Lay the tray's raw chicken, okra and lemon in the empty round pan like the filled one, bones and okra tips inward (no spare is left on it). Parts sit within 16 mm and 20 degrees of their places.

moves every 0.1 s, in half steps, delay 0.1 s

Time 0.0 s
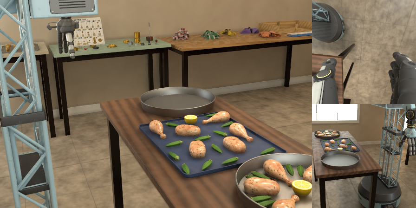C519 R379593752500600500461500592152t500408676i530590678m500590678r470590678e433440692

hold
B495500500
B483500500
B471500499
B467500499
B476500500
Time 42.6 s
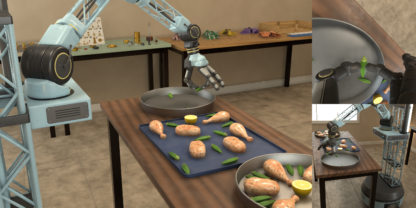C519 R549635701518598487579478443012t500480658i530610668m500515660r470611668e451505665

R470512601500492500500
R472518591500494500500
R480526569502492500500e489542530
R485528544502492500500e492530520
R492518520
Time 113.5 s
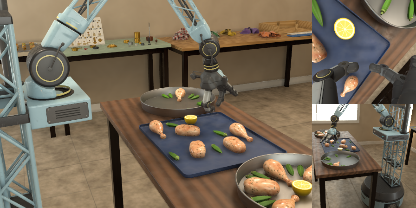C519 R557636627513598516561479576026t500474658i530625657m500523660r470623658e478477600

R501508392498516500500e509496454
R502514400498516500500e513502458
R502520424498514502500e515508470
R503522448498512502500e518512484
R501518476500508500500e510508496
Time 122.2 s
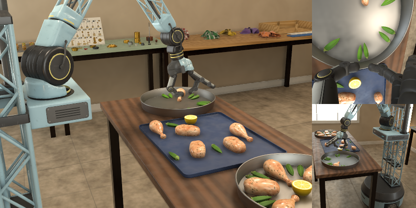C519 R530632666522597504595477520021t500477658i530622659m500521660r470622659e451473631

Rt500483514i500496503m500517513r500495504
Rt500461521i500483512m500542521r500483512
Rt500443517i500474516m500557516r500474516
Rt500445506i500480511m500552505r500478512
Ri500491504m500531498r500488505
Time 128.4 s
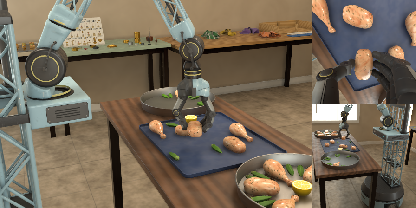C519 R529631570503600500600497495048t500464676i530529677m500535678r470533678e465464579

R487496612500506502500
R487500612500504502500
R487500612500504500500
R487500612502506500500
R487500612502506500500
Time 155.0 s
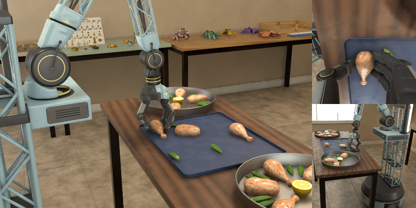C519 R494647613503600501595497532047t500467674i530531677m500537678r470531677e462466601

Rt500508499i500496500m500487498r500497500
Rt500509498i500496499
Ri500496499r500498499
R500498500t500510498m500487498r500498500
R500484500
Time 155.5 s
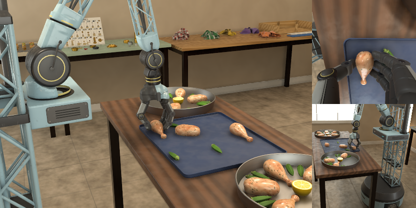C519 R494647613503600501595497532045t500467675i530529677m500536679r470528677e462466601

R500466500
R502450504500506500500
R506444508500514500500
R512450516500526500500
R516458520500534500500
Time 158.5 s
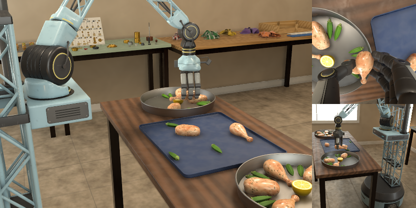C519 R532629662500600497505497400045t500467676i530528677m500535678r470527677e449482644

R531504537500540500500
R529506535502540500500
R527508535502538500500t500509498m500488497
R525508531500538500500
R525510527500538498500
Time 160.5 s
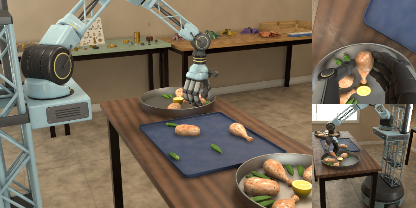C519 R545642678498600498429497429045t500467676i530528677m500535678r470527677e455505663

R500508500t500502500i500499500m500497500r500499500
Rt500499500i500501500m500501500r500501500
hold
Ri500501500m500501500r500502500
Rt500499500i500501500m500501500r500502500
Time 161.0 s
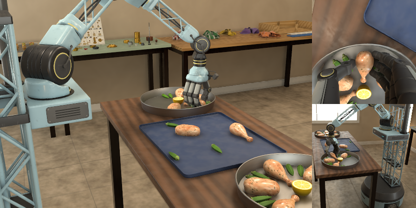C519 R545645678498600498429497429048t500465676i530530677m500537679r470528677e456506664

Rt500497500i500503500m500503500r500504500
Rt500495500i500504500m500504500r500504500
Rm500502500
Rt500498500i500504500m500500499r500505500
Rt500499500m500498500
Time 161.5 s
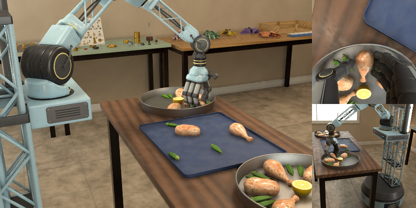C519 R545645678498600498429497429055t500462676i530533678m500540679r470532677e456506664

Rm500497500r500504501
R500492500i500502501m500498500
R500482500
R500464500e486486498
R500452500
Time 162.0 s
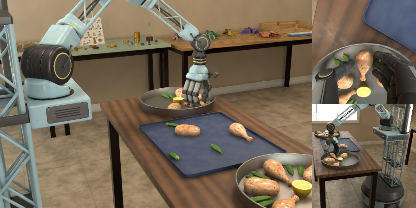C519 R545643678498600498429497429053t500461676i530537678m500537678r470537678e455505663

R498446500
R500452498
R502470498
R500490500
hold
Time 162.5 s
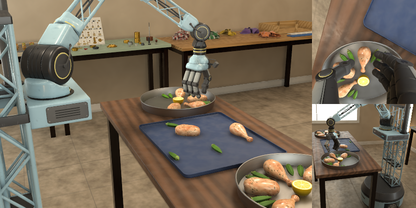C519 R545632678498600498429497429053t500461676i530537678m500537678r470537678e451500661

hold
Rt500499500i500501500
Rt500492503i500513502m500508502r500512502
Rt500474505i500536502m500525504r500537502
Rt500458503i500560495m500537503r500561495
Rt500454498i500570481m500545498r500570481
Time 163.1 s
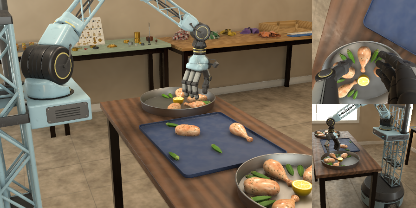C519 R545632678498600498429497429068t500454679i530549681m500545680r470549681e451500661

Rt500469497i500547483r500546483
Rt500482495i500530481r500524486
Rt500491497i500513489m500506498r500514489
Rt500495498i500508493r500510492
Rt500499498m500500499
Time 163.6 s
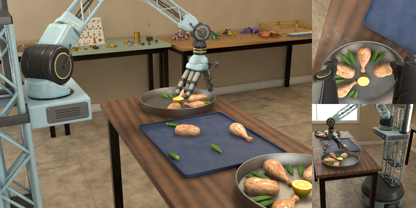C519 R545632678498600498429497429152t500409677i530618662m500590679r470619661e451500661

R496500494500498500500t500504499m500496499
R492500488500496500500t500508500m500492500
R488500484500494500500t500509500m500490500
R486500480t500511500m500489500
R483500474498496502500t500509500m500489500
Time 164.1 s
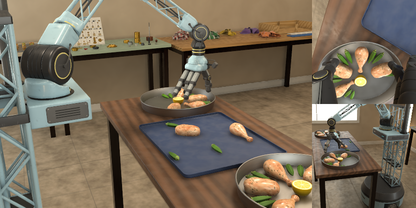C519 R543632676498600498432497427140t500417677i530623659m500580678r470624657e451498660

R479502468498494502500t500507499m500489499
R475502465t500506499m500489499
R471502461500496500500t500506499m500489500
R469502459498494500500t500507499m500489500
R467504457t500508500m500489501
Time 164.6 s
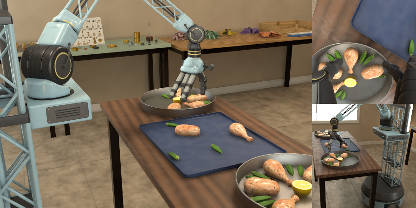C519 R538632668498600497434497425115t500427676i530623659m500565678r470624657e448493657

R467504457498496502500t500509500m500488500
R467504455500494502500t500509500m500488500
R469504455500494500500t500509500m500488495
R467504455498496500500t500509500m500488490
R467504457498496502500t500509500m500489486
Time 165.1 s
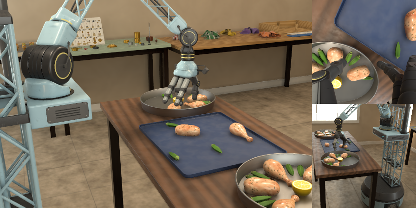C519 R528634655498600497439496421083t500439676i530623659m500545676r470624657e446486652

R469506457498496502500t500509500m500490486
R469506455498496500500t500510499m500490491
R467506455498494500500t500510495m500490496
R467508455t500511490m500490499
R469508455500496502500t500511485m500495500
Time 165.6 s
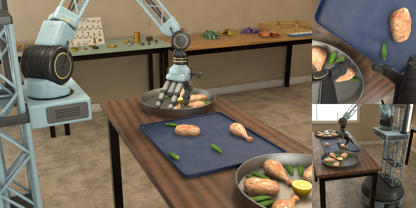C519 R520635643497600495442495418053t500453674i530623659m500529660r470624657e444481646

R469508455500494502500t500511486m500495500
R469510457498494500500t500510491m500496500
R471512463498496500500t500508496
R473512465498496502500t500507499
R479510468498496502500t500506500
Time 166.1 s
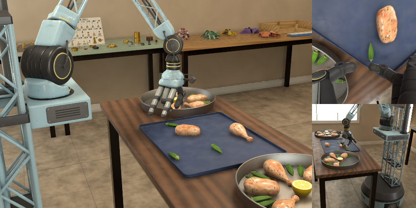C519 R512638632497600495446494416030t500468657i530623659m500522660r470624657e444477641

R481510472498496500500t500506501
R486508480500494500500t500505500
R490506486t500504500
R496504492500498500500t500500499i500501499m500497499r500499501
R498502498t500501500i500502498m500499500r500501500
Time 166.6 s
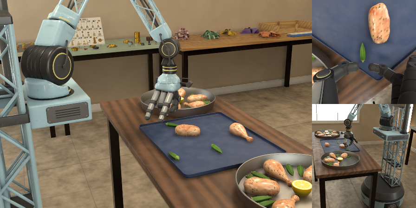C519 R508640626497600495449494414023t500475658i530623659m500521660r470624657e446475638

hold
Rt500502500i500503497m500501500
R502504498
R506522498500496500500
R514540498500492500500
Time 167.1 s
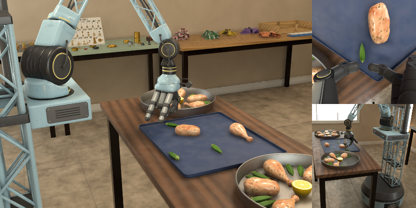C519 R508641626497600494450494414021t500476658i530622659m500521660r470624658e446475638

R516548498500492500500
R512546498500494500500
R504534498
R500520500
R500508500
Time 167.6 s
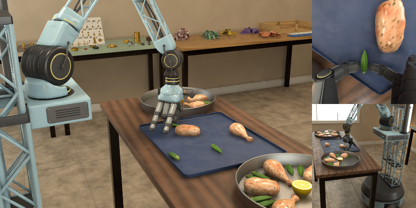C519 R511652625497600494455493411021t500476658i530622659m500521660r470624658e456482640

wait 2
Rt500501500i500502498m500498500r500501499
Rt500505500m500495500
hold
Ri500503497m500495500
Rt500504500m500495500
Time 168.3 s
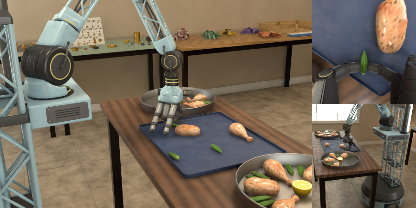C519 R511653625497600494455493411013t500480658i530621660m500517660r470623658e457483640

Rt500499499i500503497m500498499r500501499
Rt500500499i500500499m500497498r500498501
Ri500499501r500496503
Rt500502499i500498501m500497499r500496503
hold
Ri500499500r500502499
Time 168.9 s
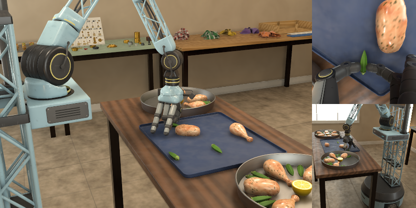C519 R511653625497600494455493411012t500480657i530617663m500515659r470614666e457483640

Ri500495504
Ri500494505
Ri500494504r500501499
Ri500498501
Rr500499501
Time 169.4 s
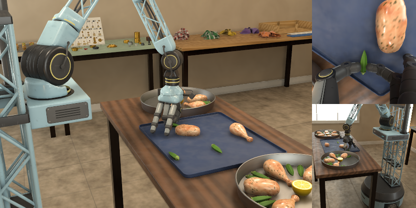C519 R511653625497600494455493411011t500481657i530611668m500515660r470616664e457483640

Ri500499500r500498502
hold
R500498500t500501500i500499501r500500499
R500492500
R500482500r500501499
R498472500500498500500t500502500r500496503
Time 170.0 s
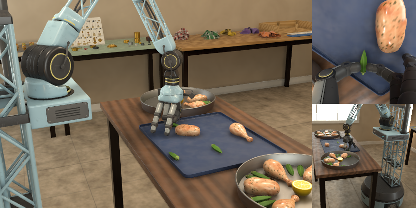C519 R511652625497600494455493411011t500481657i530611668m500515660r470615665e456482640

R498458506498492500500
R496446514498486502500
R491444530496476502500
R487452544494468502500
R483466560494464502500
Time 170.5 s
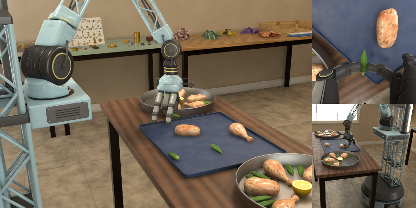C519 R509640628497600492465492407011t500481658i530611668m500515660r470611668e446476639

R482480566494462500500
R480492567496462500500
R480498569496464500500
R482500570496464500500
R480502571494464500500
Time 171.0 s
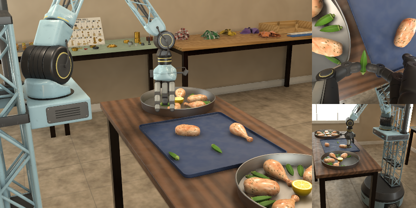C519 R504635645500599487498487401011t500481658i530611668m500515660r470611668e435475644

R480502571494464500500
R480504569496464500500
R480508567498464498500
R479512563496464498500
R483516556496464498500
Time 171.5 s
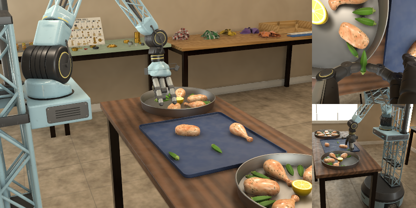C519 R499636664506598483531482407011t500481658i530611668m500515660r470611668e427478650

R487518546496464498500
R491520532498464496500
R492518520498466496500
R496512508498478498500
hold
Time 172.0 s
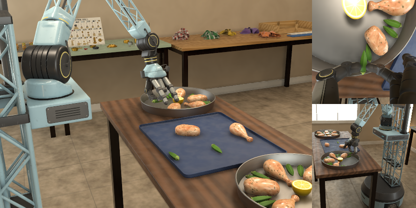C519 R496641675514597482559478423011t500481658i530611668m500515660r470611668e423482656

hold
hold
R500518500500498500500
R498536498
R498544498500498500500
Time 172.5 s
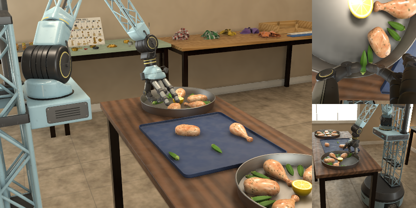C519 R495644675515597483563477426011t500481658i530611668m500515660r470611668e424483657

R500540498500498500500m500498500
R500528500t500501500m500499500
R500518500t500499500m500501500
R500506500
Rt500498500m500501499
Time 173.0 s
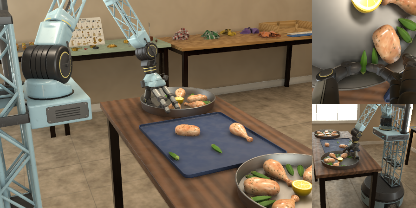C519 R495652675515597482564477426011t500481658i530611668m500515660r470611668e427488661

Rt500498500m500502500
Rt500496500i500505496m500505500r500505496
Rt500495500i500509493m500506500r500509493
Rt500496500i500511492m500505500r500511492
Ri500509493r500509493
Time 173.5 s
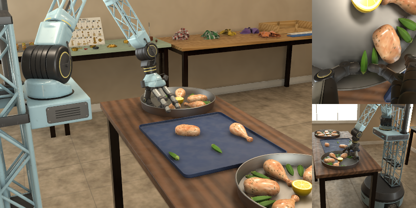C519 R495652675515597483564477426020t500477658i530616664m500520660r470616664e427488661

Ri500506495r500506495
Rm500501500
Ri500504496
R500498500
R500484500
R500464496t500502500i500503497m500499500
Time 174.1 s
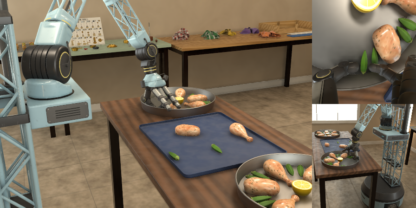C519 R495652675515597483564477426024t500475658i530621660m500522660r470624657e427488661

R502444486500510500500t500502499m500497499r500499501
R503434472500522500500t500502500m500499500r500500499
R507440444500530500500t500501499m500498499r500499500
R508456418500536502500t500503499i500501499m500496498r500495504
R512476404500538502500t500501500i500505496m500500501r500502499
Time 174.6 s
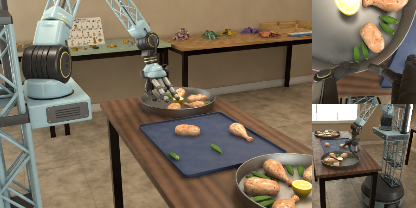C519 R496638668513597481553477418021t500476658i530620661m500521660r470623658e423479653

R514492400500540500500t500500501m500501501r500502499
R514500398500540500500i500505496
R512500398500538500500i500504496
R514500398500538500500i500502498
R512500398500538502500
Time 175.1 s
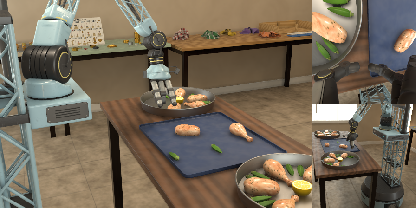C519 R499635645506598479524479405020t500477658i530623658m500521660r470624657e429474645

R512500398498538502500
R514500398498538500500
R512500398500540500500
R514500398500540500500
R514500396500538500500
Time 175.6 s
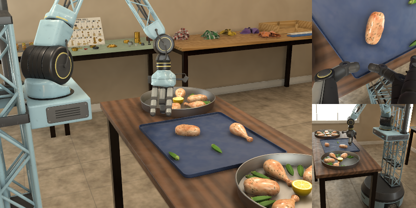C519 R503635615497598479485479403020t500477658i530625657m500521660r470624657e440473638

R512500398500538500500
R512498398500538500500
R512498396498538500500
R512500398498538500500
R514500398500538500500
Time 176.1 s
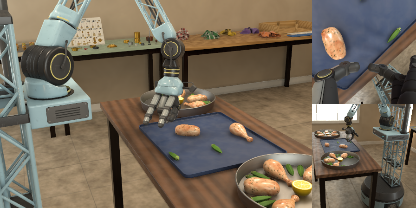C519 R506635587490598482452480415020t500477658i530625657m500521660r470624657e453473629

R514502398500538500500
R512506398500538500500
R512510404498538498500
R510514412498540498500
R508518432500540500500
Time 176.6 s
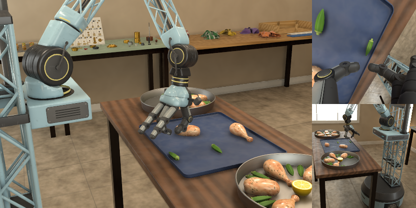C519 R509637560485598487425480437020t500477658i530625657m500521660r470624657e469478619

R507520454500536500500
R503514478500522500500
hold
hold
hold
